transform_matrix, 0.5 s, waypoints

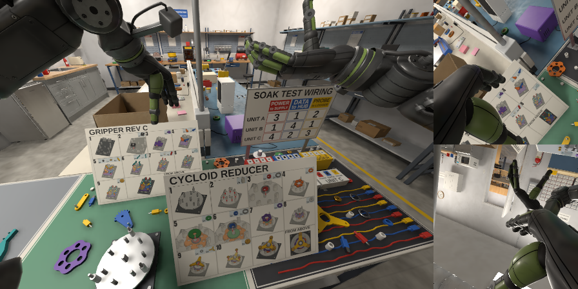R 487 -46 1432, 41 56 72, -14 82 -56, 96, tips 15 -12 123, 21 106 124, 4 106 125, -13 107 122, -28 104 102. L 448 204 1263, 0 0 -100, -100 0 0, 96, tips 15 12 123, 21 -106 124, 4 -106 125, -13 -107 122, -28 -104 102. Base. Head 9 35. Camera 110 14 1410, 80 13 -58, 16 -99 0
right matrix: 0.900 -0.136 0.414 0.487 -0.132 0.820 0.557 -0.046 -0.416 -0.556 0.720 1.432; gripper: 0.096; thumb: 0.015 -0.012 0.123; index: 0.021 0.106 0.124; middle: 0.004 0.106 0.125; ring: -0.013 0.107 0.122; little: -0.028 0.104 0.102
left matrix: 0.000 -1.000 -0.003 0.448 -1.000 0.000 -0.001 0.204 0.001 0.003 -1.000 1.263; gripper: 0.096; thumb: 0.015 0.012 0.123; index: 0.021 -0.106 0.124; middle: 0.004 -0.106 0.125; ring: -0.013 -0.107 0.122; little: -0.028 -0.104 0.102
base: 0.000 0.000 0.000
head: 0.158 0.616

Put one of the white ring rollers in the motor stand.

right matrix: 0.217 -0.080 0.973 0.564 0.279 0.960 0.016 -0.149 -0.935 0.268 0.231 1.418
left matrix: 0.000 -1.000 -0.002 0.448 -1.000 0.000 -0.001 0.204 0.001 0.002 -1.000 1.263
